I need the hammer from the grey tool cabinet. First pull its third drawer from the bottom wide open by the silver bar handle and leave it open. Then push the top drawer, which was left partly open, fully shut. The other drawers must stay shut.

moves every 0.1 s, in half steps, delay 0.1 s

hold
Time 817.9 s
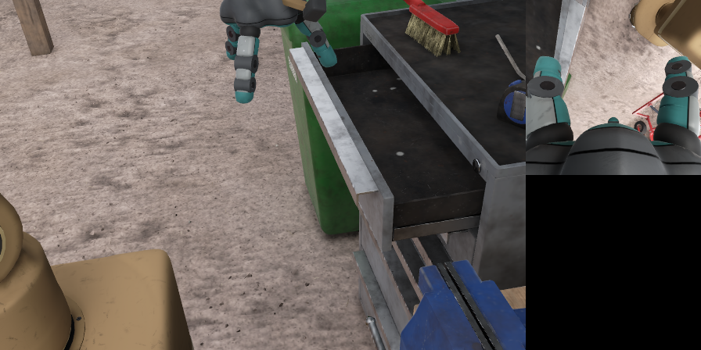C535 R494575421500600500401500486133t500420620i570540620m430540620e421485351

Rt500506503i497498501m503498501
Rt500524508i486492506m514492506
Rt500549506i472484508m528484508
Rt500567495i463479506m537479506
Rt500565481i471483503m529483503
hold
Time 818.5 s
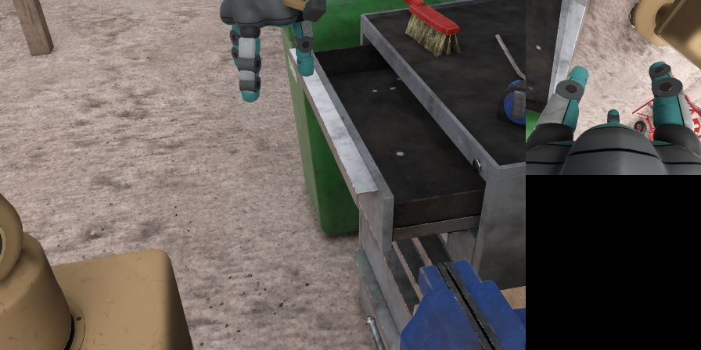C535 R494575421500600500401500486079t500462628i549528627m451528627e421485351

Rt500518489
Ri495497499m505497499
Rt500499501i494497494m506496494
Rt500497503i496498483m504498483
Rt500495504i501501472m499501472
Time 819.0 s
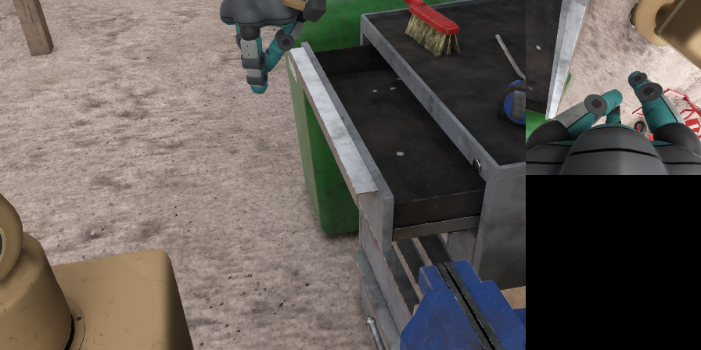C535 R494575421500600500401500486024t500502611i529516626m471516626e421485351

Ri504502476m496502476
Ri506503483m494503483
Ri505503493m495503493
Ri503502497m497502497
Rt500498502m498501499
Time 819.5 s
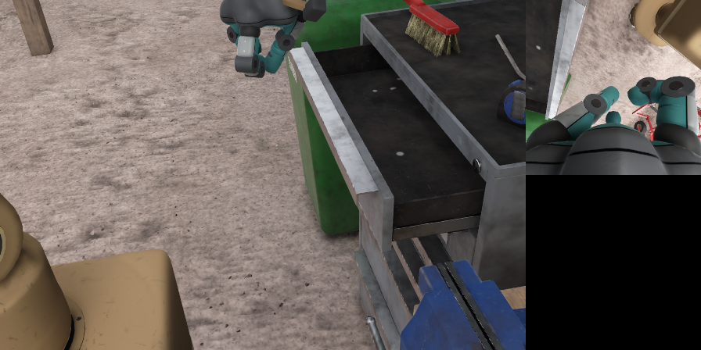C535 R494575421500600500401500486024t500497615i528516597m472516597e421485351

Rt500490504
Rt500490504
Rt500490504
Rt500489502
Rt500489501
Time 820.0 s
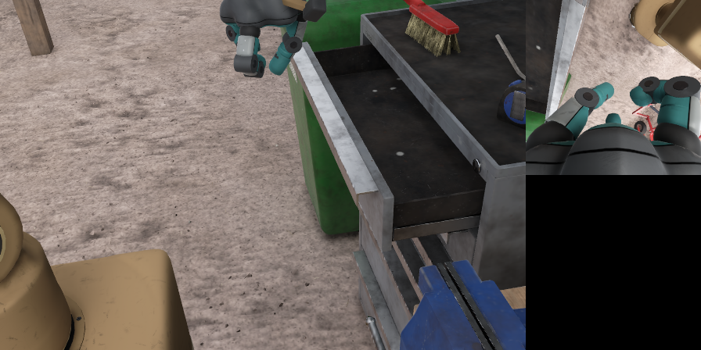C535 R494575421500600500401500486033t500488619i530517597m470517596e421485351

Rt500489501
Rt500489499
Rt500489498
Rt500487499
Rt500487500
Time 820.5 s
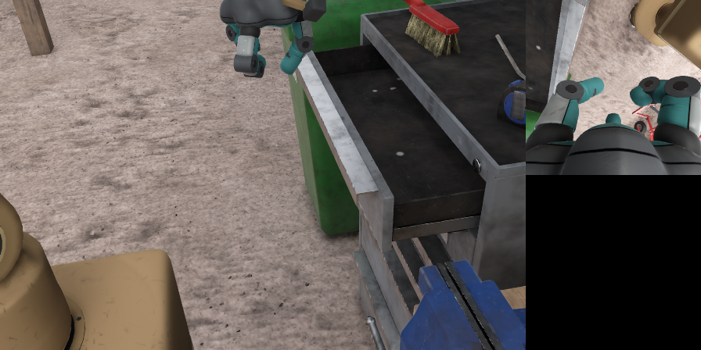C535 R494575421500600500401500486044t500473619i530517597m470517596e421485351

hold
hold
hold
R500508500e500510500
R500522500e500524500
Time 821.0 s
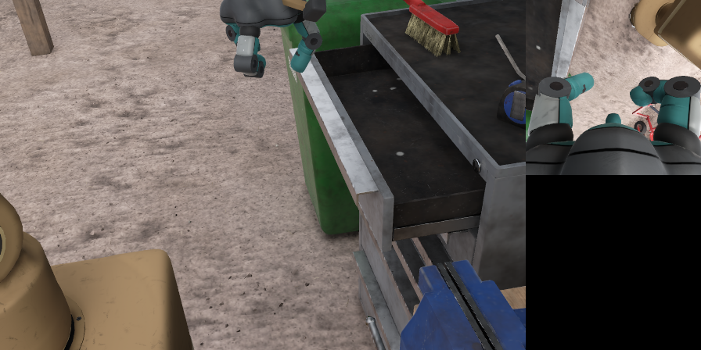C535 R494575421500600500401500486052t500460619i530517597m470517596e421485351

R500538500e500538500
R500548500e501542502
R500554500e503542503
R500548500e503540501
R500540500e500540500
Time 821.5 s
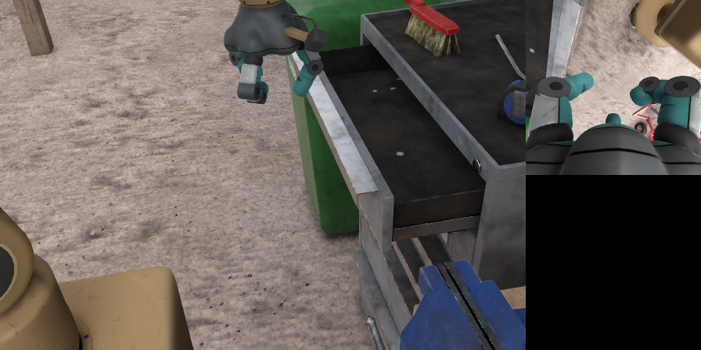C535 R494586421500600500401500486052t500460619i530517597m470517596e422495352

R500536500e499540498
R500536500e499540498
R500538500e499540498
R499538498e499540498
R499538498e499542498
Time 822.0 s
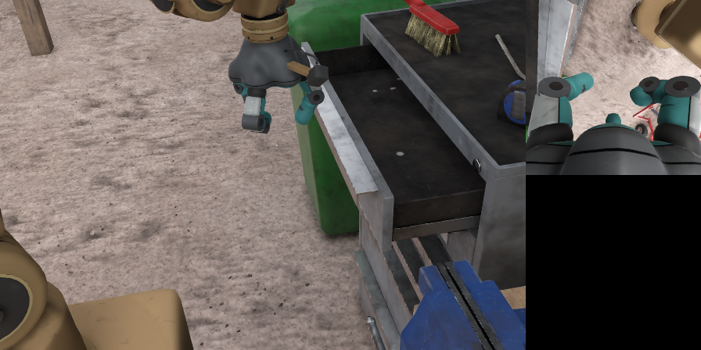C535 R494596421500600500401500486052t500460619i530517597m470517596e422505352

R500532500e497542497
R500520500e497532497
hold
hold
hold
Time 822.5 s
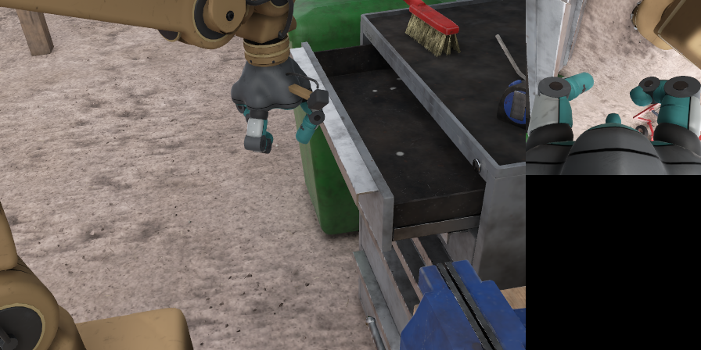C535 R494603421500600500401500486052t500460619i530517597m470517596e421514351

hold
hold
R495524509500508500500
R491552519500520500500
R484582532500534500500
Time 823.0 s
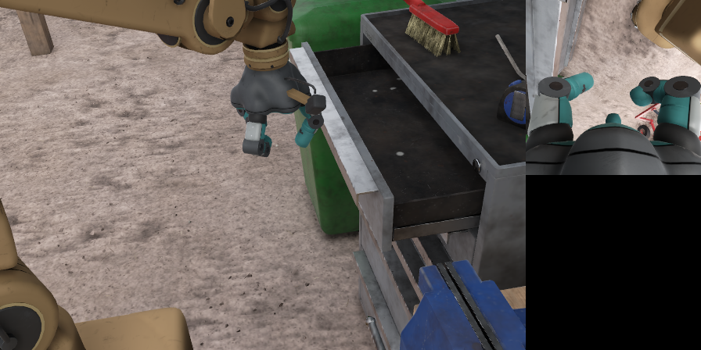C535 R494606422500600500400500490052t500460619i530517597m470517596e422514352

R479602536500544500500
R478612539500552500500
R481610540500556500500
R488606541501558497500
R497602541502560495500
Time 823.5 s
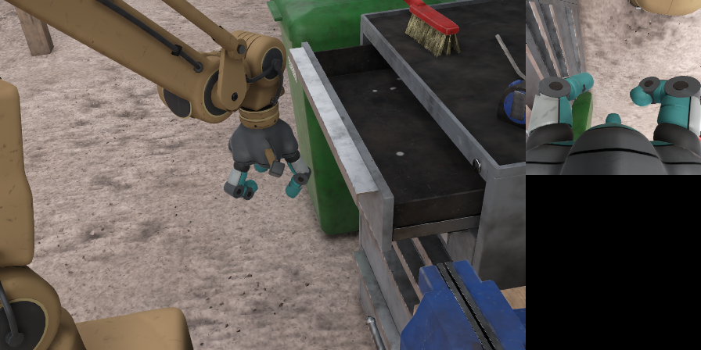C535 R489634432501600500406501535052t500460619i530517597m470517596e434517367

R509594540503560492500
R519588537506560489500
R528584538509558485500
R537580538510558482500
R546576538511556482500
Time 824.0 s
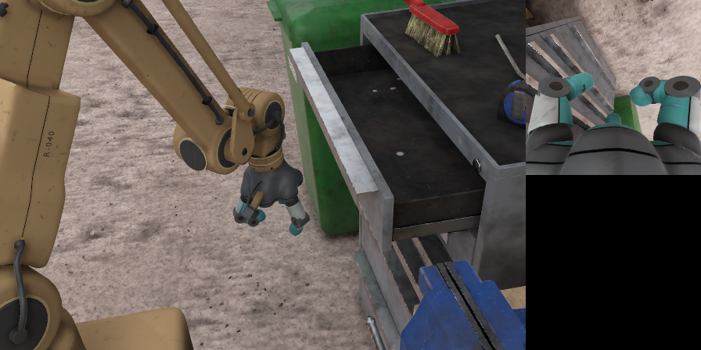C535 R493659443512599502439505579052t500460619i530517597m470517596e448529388

R550572537515556480500
R553568535519554478500
R557566533520554477500
R560562530520552477500
R561558527525550478500
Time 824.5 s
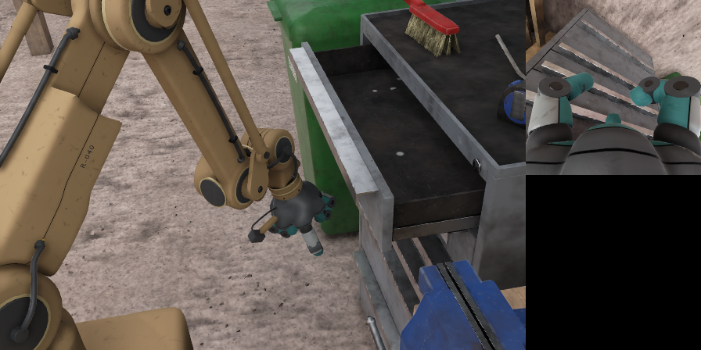C535 R508679452532594506486498599052t500460619i530517597m470517596e458546404

R560554525528550479500
R561552523529548478500
R559548519532548479500
R559544514536546481500
R558540511536546483500
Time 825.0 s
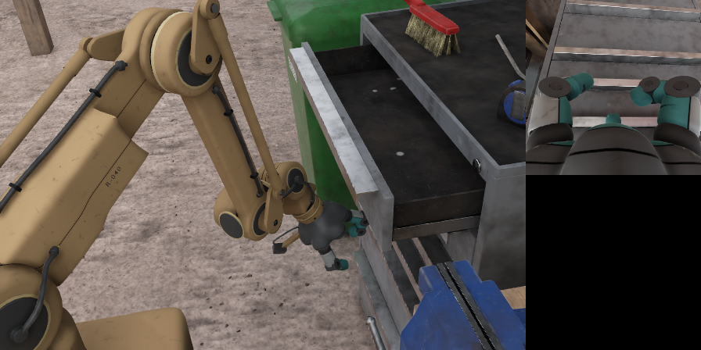C535 R524693459554583511528470591052t500460619i530517597m470517596e465565413

R556536507537546485500
R554532502540544486500
R551530496541542488500
R547526492542544492500
R542522487541544494500
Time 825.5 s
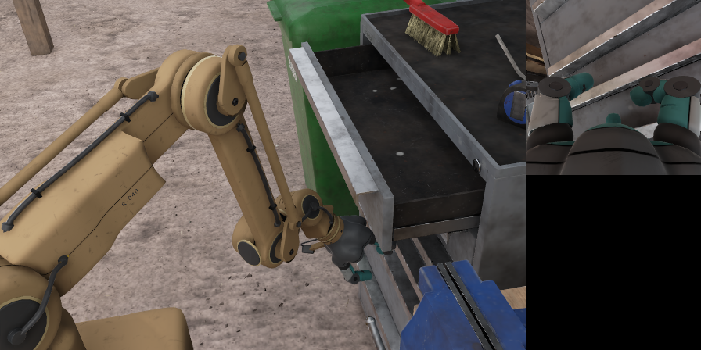C535 R539702460569572514554438557052t500460619i530517597m470517596e472581416

R536518483540542497500
R531516481538538500500
R523510483528528503500
R512506488519520502500
R506502493
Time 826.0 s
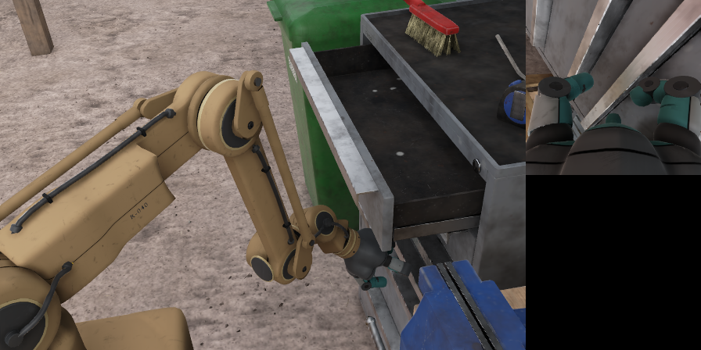C535 R547706455573567512566426514052t500460619i530517597m470517596e476589414

hold
R500498500500500500500
hold
R501500497
R508502490500502500500
R518502483500504500500
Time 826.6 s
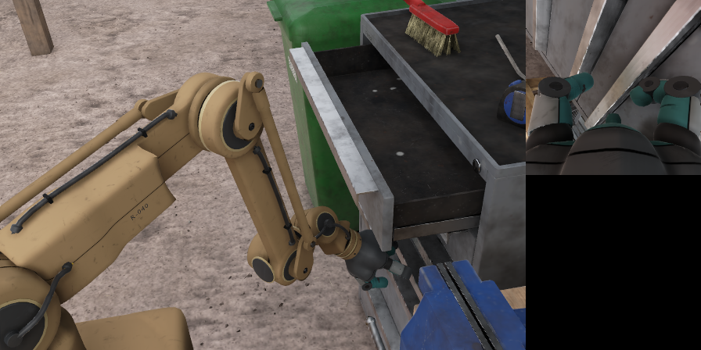C535 R547707455573567511566426510052t500460619i530517597m470517596e477589414

R530504473
R538506467
R547506474501500502500
R551506486500500504500
R537508494499500507500
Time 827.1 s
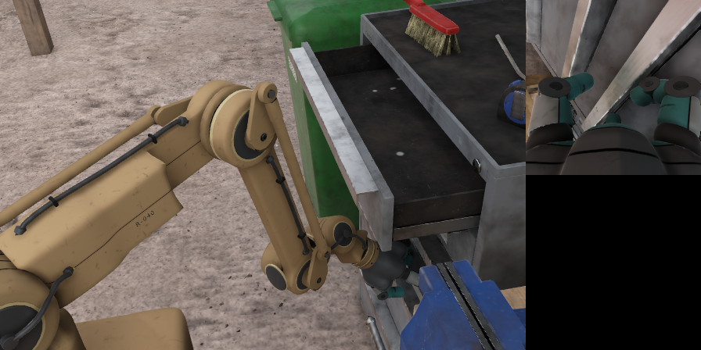C535 R556708448573567510567426509052t500460619i530517597m470517596e482591410

R517510499499500512500
R513512500498500514500
R512514501497500512500
R513514500498500510500
R515512500500500509500
